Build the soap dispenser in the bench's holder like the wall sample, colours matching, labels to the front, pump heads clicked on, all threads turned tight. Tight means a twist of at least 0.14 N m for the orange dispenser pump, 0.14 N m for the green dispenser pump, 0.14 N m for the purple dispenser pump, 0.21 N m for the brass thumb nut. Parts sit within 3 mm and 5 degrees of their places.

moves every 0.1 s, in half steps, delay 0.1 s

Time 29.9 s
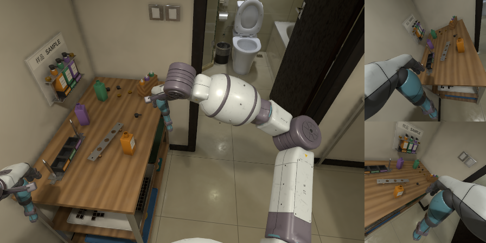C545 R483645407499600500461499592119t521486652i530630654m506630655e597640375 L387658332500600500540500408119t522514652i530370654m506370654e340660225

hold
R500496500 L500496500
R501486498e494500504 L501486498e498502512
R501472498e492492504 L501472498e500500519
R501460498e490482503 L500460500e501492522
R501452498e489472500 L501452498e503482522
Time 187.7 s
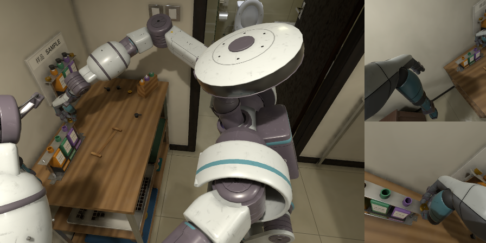C545 R358696455500600500408500538014t515538652i534573654m508572653e476607505 L398612320500600501598500480119t522514652i530370654m506370654e448637235

R497500501503556499500e463492461
R499500502503554499500
R499500504503554499500t513530489
R501500504502546501500e468500465
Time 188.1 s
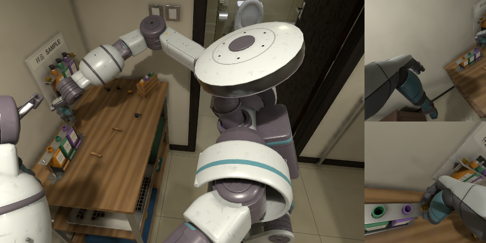C545 R358696454500600500424500565014t515538652i534571654m508574654e471606500 L398612319500600501598500480119t521514652i530370654m506370654e448637234

R501500504503528499500
R501500504501512498500t518530489m500485493
hold
hold
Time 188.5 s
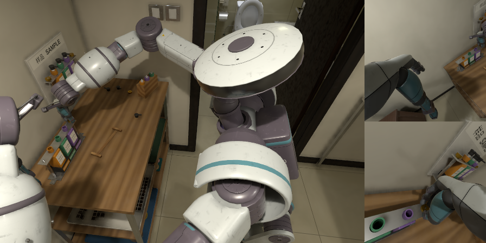C545 R357695454500600500436500577015t513538652i534571654m509575654e466606495 L398613319500600501598500480119t521514652i530370654m506370654e448637234

Rt515524493i497488495m499488495
Rt505510498i499495498m499496498
Rt498500500i500499500m500502501
R498502499i500499500m500503501
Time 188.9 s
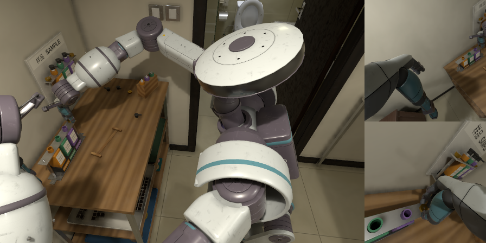C545 R358695455500600500436500577016t516537652i534573654m508573653e467606496 L398612320500600501598500480119t522514652i530370654m506370654e448637235

Rt498500499i500500499m500503500
Rt500500499i500500499m500502500
Rt500499499i500502499m500503500
Rt503495500i500508500m500507500
Rt506491501i499515500m500510500
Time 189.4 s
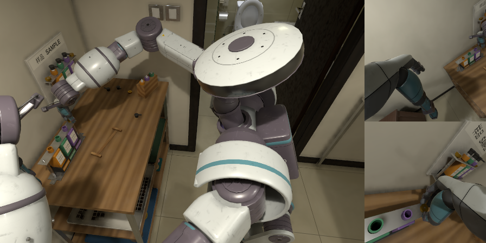C545 R358696455500600500437500577021t513534652i535575654m508577654e466606495 L398613320500600501598500480119t521514652i530370654m506370654e448637234

Rt506491502i499514501m500510501
Rt505496501i499508501
Rm501504500
hold
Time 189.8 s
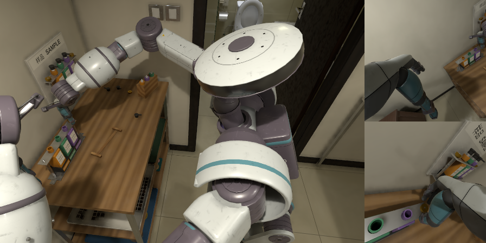C545 R358696455500600500437500577042t519526653i534589654m508588655e466606495 L398613320500600501598500480119t521514652i530370654m506370654e448637234

hold
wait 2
R500498500
R500478500
R501456503
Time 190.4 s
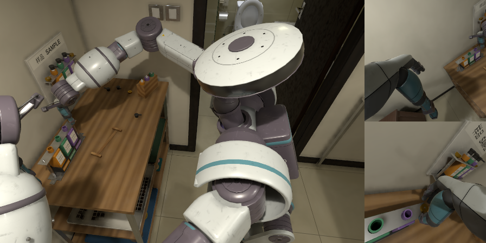C545 R358695455500600500436500577043t521526653i533590655m509590654e466606495 L398613320500600501598500480119t521514652i530370654m506370654e448637234

R507446511500496500500e519470513
R513454522500492500500e528472523
R522468540500486500500e543482539
R529482560500480500500e560494558
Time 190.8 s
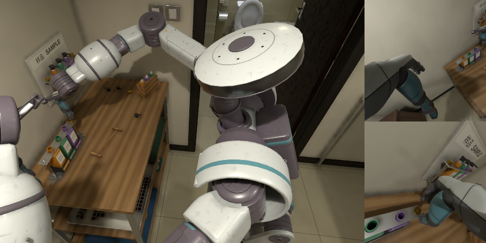C545 R359686457500600501434500575043t521526653i533590655m509590654e470601498 L398612319500600501598500480119t522514652i530370654m506370654e448637234

R540502578500472500500e576504572
R548512592498468499500e590510580
R553522600498464499500e600522583
R556528603498464499500e604528578
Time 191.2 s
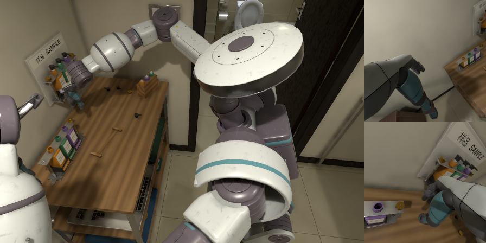C545 R369687476500600501419500558043t521526653i533590655m509590654e488603515 L398613320500600501598500480119t522514652i530370654m506370654e448637234

R554526605497464501500e604526570
R555530605498464499500e603526561
R554528603500462500500e602528554
R554526603499464502500e596530546
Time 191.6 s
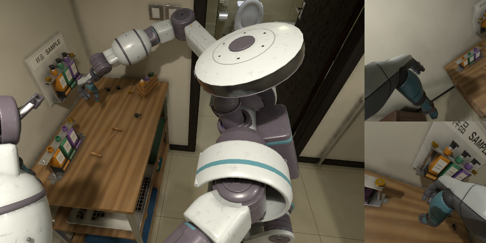C545 R378692494500600501408500538043t521526653i533590655m509590654e504606525 L398613320500600501598500480119t521514652i530370654m506370654e448637234

R554526605497464501500e592530540
R555526605498464499500e584530533
R554528605500462500500e573530527
R554530603500462500500e569530521
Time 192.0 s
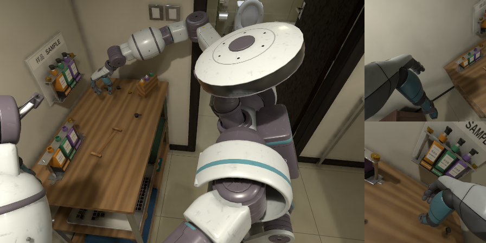C545 R389697515500600501401500514043t521526653i533589655m509590654e522612533 L398612320500600501598501480119t522514652i530370654m506370654e448637234

R554530605498464499500e556530516
R554524605498464499500
R556528603500462500500
R554530603500462500500
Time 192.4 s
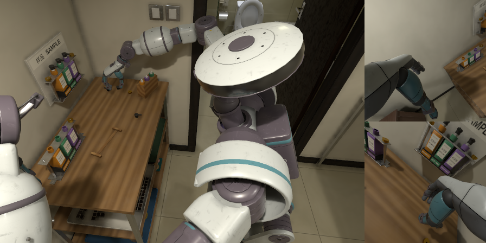C545 R401703538500600500401500485043t521526653i533589655m509590654e536620537 L398613320500600501598500480119t522514652i530370654m506370654e448637234

R550532597500466500500
R543536586500470500500e502526501
R535544568500476500500e487520500
R523550547500482500500
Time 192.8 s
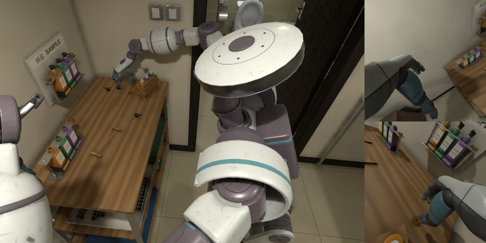C545 R410709554499600500406499466043t521526653i533589655m509590654e538625538 L398612320500600501598500480119t522514652i530370654m506370654e448637234

R515552524501490498500
R505546510
R499528502
hold
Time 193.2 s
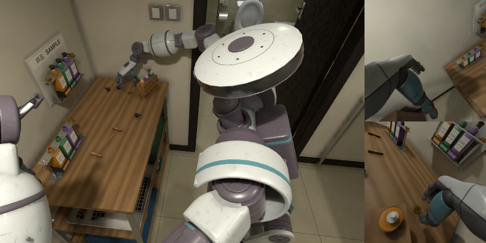C545 R412719559500600500408500461043t521526653i533589655m509590654e535629537 L398612320500600501598500480119t522514652i530370654m506370654e448637234

R500500500502500501500
hold
hold
R502520494
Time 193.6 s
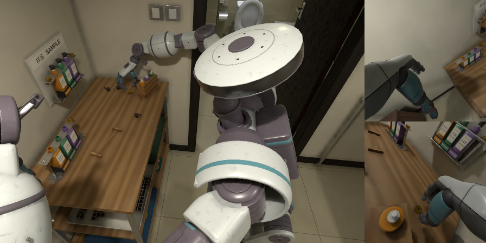C545 R412719559500600500408500461043t521526653i533589655m509590654e535630537 L398612319500600501598500480119t521514652i530370654m506370654e448637234

R504542489
R504552489
R502544494
R501526498
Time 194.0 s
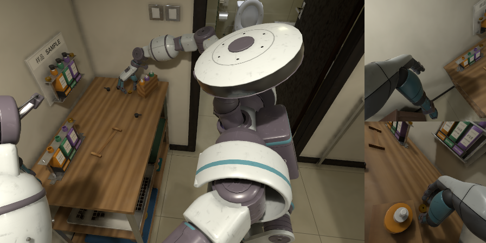C545 R413727557500600500408500460043t521526653i533589655m509590654e534632537 L398613320500600501598500480119t521514652i530370654m506370654e448637234

Re496496499
R502504501500498500500
hold
hold
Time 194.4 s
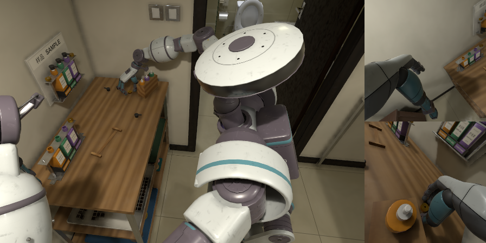C545 R413729557499600500408499460043t521526653i533589655m509590654e533632537 L398612319500600501598500480119t521514652i530370654m506370654e448637234

hold
R500502500t500504500i500496500m500497500
R500498500t500505500i500495500m500496500
Ri500494500m500496500
Rt500504500i500494500m500496500
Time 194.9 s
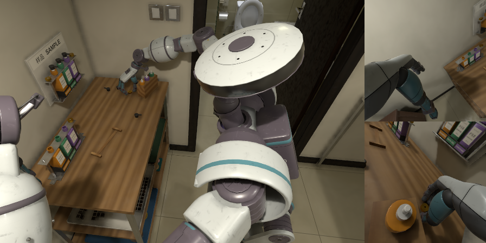C545 R413729557500600500408500460036t521530653i533586655m509587654e533632537 L398613319500600501598500480119t521514652i530370654m506370654e448637234

Rt500504500i500495500m500496500
Ri500494500m500496500
Rt500503500i500494500m500496500
Rt500504500i500494500m500496500
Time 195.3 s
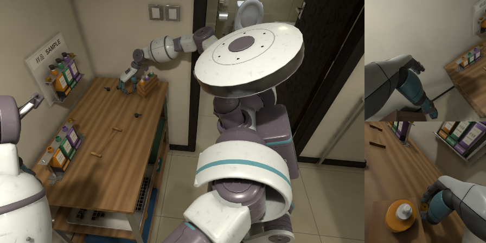C545 R413728557500600500408500460026t521534653i533579655m509582654e533632537 L398612320500600501598500480119t521514652i530370654m506370654e448637234

Ri500494499m500496500
Rt500499500i500499499m500496500
Rm500496500
R500496500t501505499i500498500m499500500
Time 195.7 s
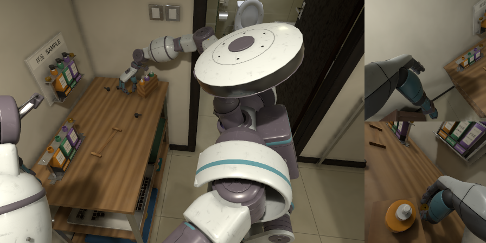C545 R413728557500600500408500460022t521534653i534575654m509577654e533632537 L398612320500600501598500480119t521514652i530370654m506370654e448637234

R498480499t501512498i499494499m499498499
R498460499
R497448497t501511497i499494498m500496498
R498450493m500495498
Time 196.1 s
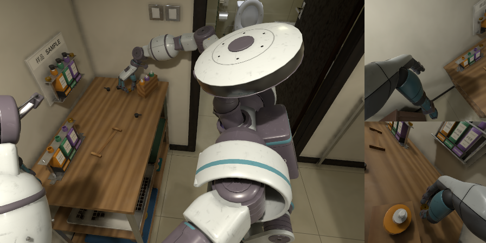C545 R412723557500600500408500460018t521537653i534574655m509578654e534631537 L398613320500600501598500480119t522514652i530370654m506370654e448637234

R498468493t501511497i499492498m500494498
Rt501512497
hold
Ri499493498
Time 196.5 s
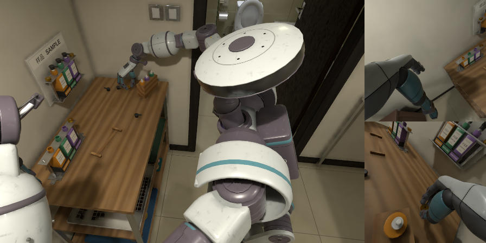C545 R412718556500600500408500460017t521537653i534573655m509577654e536629537 L398613319500600501598500480119t522514652i530370654m506370654e448637234

hold
R498488493
R493470483
R487456470e504478501
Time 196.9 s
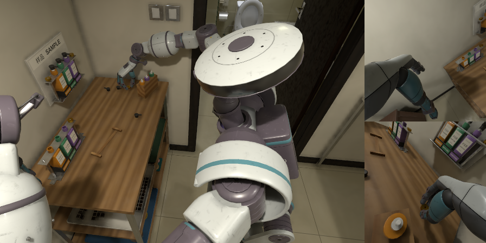C545 R412716555500600500408500460017t520537653i534573655m509577654e537628537 L398612320500600501598500480119t522514652i530370654m506370654e448637234

R485454460
R480458448
R476460438
R473464428
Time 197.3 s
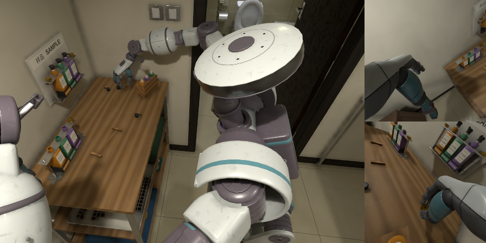C545 R409708547500600500408500460017t520537653i534573655m509577654e537625537 L398613319500600501598500480119t521514652i530370654m506370654e448637234

R470470423t502512497e486480497
R467476414t502511498
R463476402t503513497i498492497
R460482392t503511498i498493498
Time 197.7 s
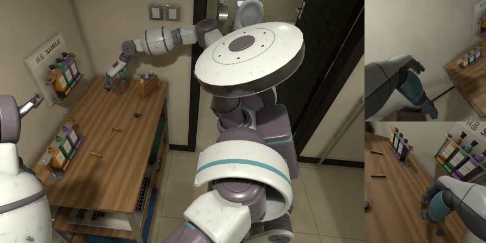C545 R403702531500600500408500460018t520537653i534573655m509577654e535622537 L398612320500600501598500480119t521514652i530370654m506370654e448637234

R459480391t503513497e463480491
R457480389t502515496i498492497m500494497e454474487
R457478389t502517495i498491496m500493497e452470485
R458480387e447474483 Le500500500
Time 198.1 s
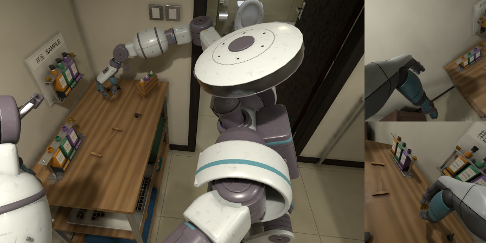C545 R394699509500600501408500460017t521537653i533573655m509577654e527618535 L398613320500600501598500480119t522514652i530370654m506370654e448637234

R457480389i499491497e445472480
R459484389e442474477
R457476391t502515496i499492498m499494498e437472473 Le500498500
R459478389t502513497m499495498e434472470
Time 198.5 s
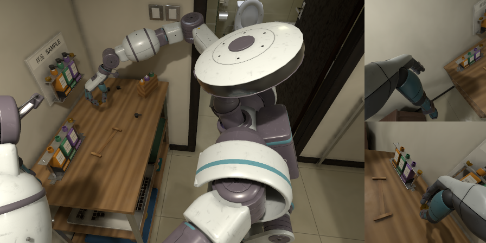C545 R386694487500600500408500460017t521537653i534573654m509577654e516613531 L398612320500600501598500480119t521514652i530370654m506370654e448637234

R459484389t502511497i498493498m500495498e431476467
R457476389e431472462
R457478389e430472458
R459482389e430472453
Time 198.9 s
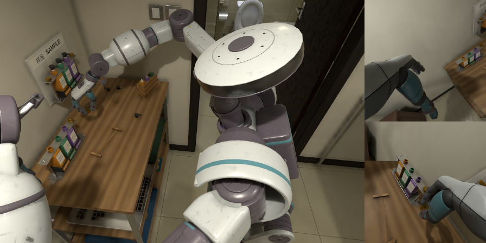C545 R377690464500600500408500460018t521537653i533573655m509577654e502607524 L398612320500600501598500480119t522514652i530370654m506370654e448637234

R457482389e427474448
R457480389t501512497e429474444
R457478389e428476440
R459478389499500502500e430476436
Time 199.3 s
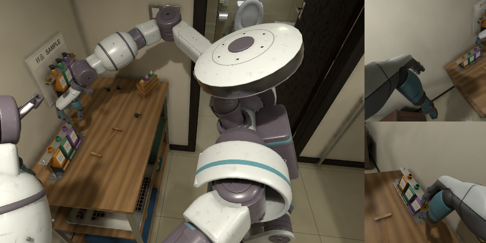C545 R369687442500600500408500460018t521537653i533573655m509577654e487602514 L398613320500600501598500480119t521514652i530370654m506370654e447637235

R459478389e434480436
R459480389e430484428
R457482389e434484425
R457480391e437484422
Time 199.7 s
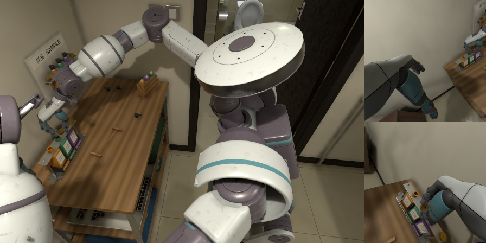C545 R361683420500600500408500460018t521537653i533573655m509577654e473598500 L398613320500600501598500480119t522514652i530370654m506370654e448637234

R459480396e443488424
R467492409e450500433
R470498423e460498441
R480518444t502513497i499492497
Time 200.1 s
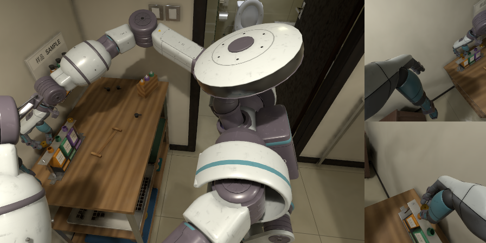C545 R353680400500600500408500460018t521537653i533573655m509577654e462595485 L398612319500600501598500480119t521514652i530370654m506370654e447637235

R486532461t502512497i499493497
R492542480t502513497i499492497
R496540492t502512497i499493498
R498528499
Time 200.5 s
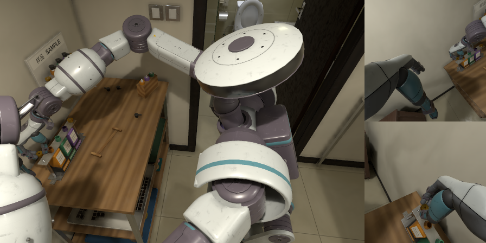C545 R350687393499600500408499460017t521537653i534573654m509577654e456599478 L398613320500600501598500480119t521514652i530370654m506370654e448637234

hold
hold
hold
hold
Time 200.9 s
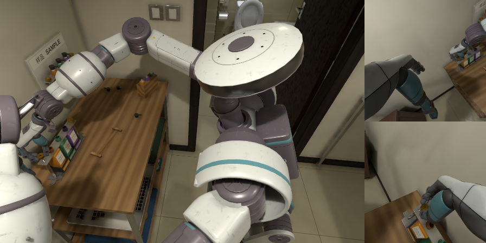C545 R350689393499600500408499460018t521537653i534573655m509577654e455600478 L398612320500600501598500480119t521514652i530370654m506370654e448637234

R501510496501502498500
R500518494
R500522494e493502489
R498520499
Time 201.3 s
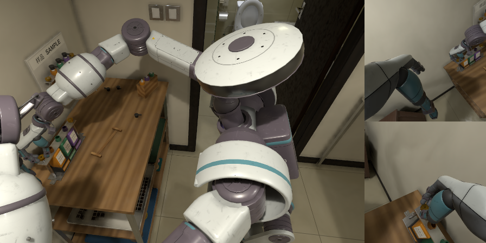C545 R351691392500600500408500461018t521537653i534573655m509577654e455601477 L398613320500600501598500480119t521514652i530370654m506370654e448637234

hold
R502506501
hold
hold
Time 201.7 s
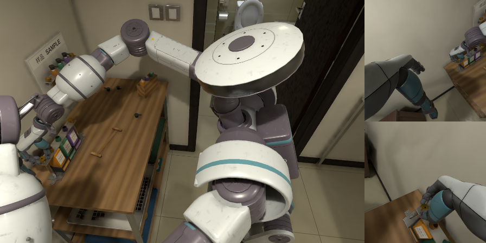C545 R350693392500600500408500461018t521537653i534573655m509577654e454602476 L398613320500600501598500480119t521514652i530370654m506370654e448637234

R500500500
R500504500t501506499i499496499m500498499
R500508500t500501500i500499500m500499500
R500510500t500499500i500501500m500501500
hold
